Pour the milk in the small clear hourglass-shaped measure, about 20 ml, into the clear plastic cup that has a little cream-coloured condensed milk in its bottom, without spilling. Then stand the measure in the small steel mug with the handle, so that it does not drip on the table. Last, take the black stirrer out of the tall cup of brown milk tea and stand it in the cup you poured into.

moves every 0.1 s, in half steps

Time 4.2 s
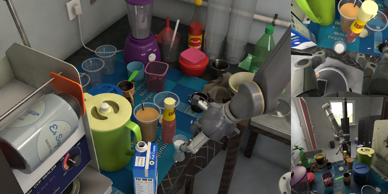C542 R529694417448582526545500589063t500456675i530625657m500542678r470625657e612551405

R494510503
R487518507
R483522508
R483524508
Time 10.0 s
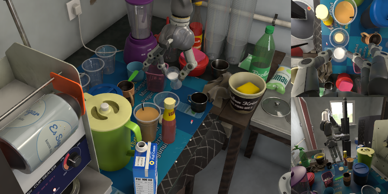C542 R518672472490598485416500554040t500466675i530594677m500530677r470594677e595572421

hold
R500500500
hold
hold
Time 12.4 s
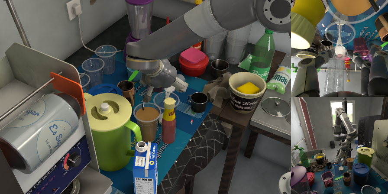C542 R515683467532581550416500554040t500466675i530594677m500530677r470594677e563570394

R495488491526500484500
R493488489526500482500
R493488489526500482500
R495488489523500486500
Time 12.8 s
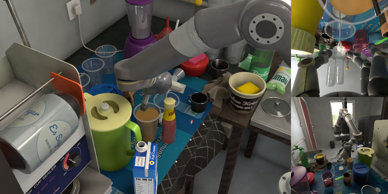C542 R514679465542564565416500554040t500466675i530594677m500530677r470594677e555574385

R497490492519500488500
R497494494515500489500
R498498496509500493500
R500500498504500496500
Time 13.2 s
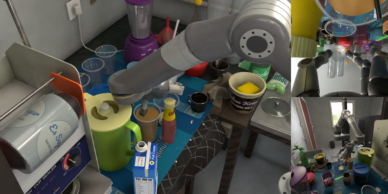C542 R513678464545555570416500554040t500466675i530594677m500530677r470594677e550577381

hold
hold
hold
hold
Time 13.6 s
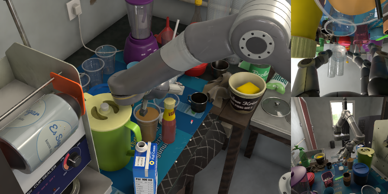C542 R513678465545554571416500554040t500466675i530594677m500530677r470594677e550578381

hold
R502502502494500503500
R504504504487500509500
R507508509477500514500
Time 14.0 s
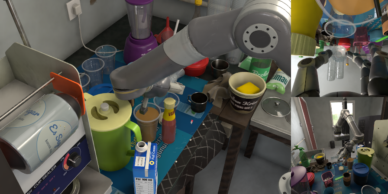C542 R513679465544559568416500554040t500466675i530594677m500530677r470594677e552576382

R509514511468500521500
R513516515459502528500
R516514518455504534500
R520506520456510538500
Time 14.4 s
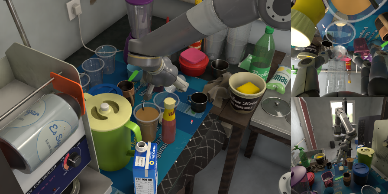C542 R516683468529585544417499556040t500466675i530594677m500530677r470594677e565569395

R526500519460516540500
R536496520464522541500
R546494521466526543500
R558496524466528543500e600478546
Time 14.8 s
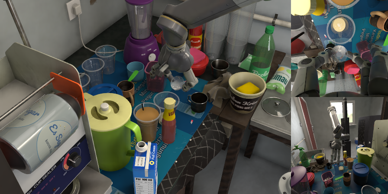C542 R522683471509597521428492569040t500466675i530594677m500530677r470594677e584563407

R566498526466528543500e589482535
R566500526466528543500e583488530
R566502526468528543500e583498534
R562506524468528543500e590510541
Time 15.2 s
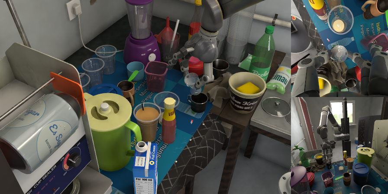C542 R537683476476597496449491586040t500466675i530594677m500530677r470594677e602561414

R556508522468528541500e598522548
R545508514470526537500
R533506511475522534500
R520504506482516524500
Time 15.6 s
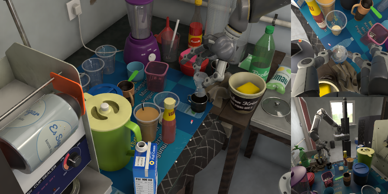C542 R545684479450585485467497594040t500466675i530594677m500530677r470594677e621566422

R510504503489510515500
R504502500493504507500
R500500498496502504500
hold
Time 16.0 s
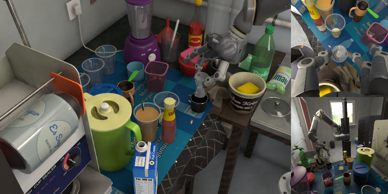C542 R546684479445582483470500595040t500466675i530594677m500530677r470594677e626568424

hold
R502506500
R500514500
R500526500502500500500
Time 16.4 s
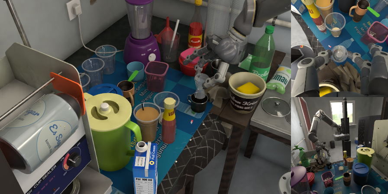C542 R546687479445582483470500595040t500466675i530594677m500530677r470594677e626569425

R500536498
R500542498
R500544500
R500540500
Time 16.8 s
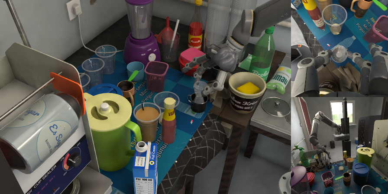C542 R546696479445582483470500595040t500466675i530594677m500530677r470594677e626574429

R500534500
R500526498
R500518498
R500512498
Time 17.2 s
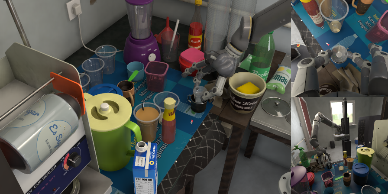C542 R546701479445582483470500595040t500466675i530594677m500530677r470594677e626578431

R502506500
hold
R500500500
hold
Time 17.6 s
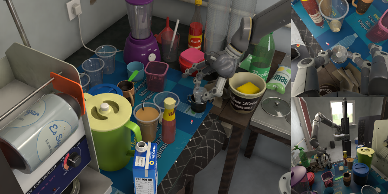C542 R546702479445582483470499595040t500466675i530594677m500530677r470594677e626578431

hold
Rt500507498m500491498
Rt500502500m500497500
Rt500499500m500501500
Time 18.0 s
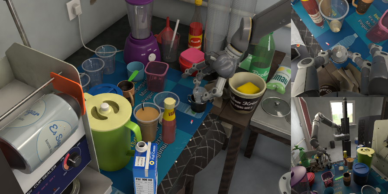C542 R546702479445582483470499595041t500466676i530594677m500531678r470594677e626578431

Rt500497500m500502500
Rt500496500m500503499
Rt500495500m500504500
Rt500493500i500515492m500508500r500515492
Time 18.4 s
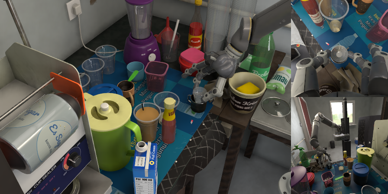C542 R546702479445582483470499595048t500462676i530594677m500534678r470594677e626578431

Rt500495500i500517491r500517491
Ri500517490r500517490
Ri500516489r500516489
Ri500514489r500514490
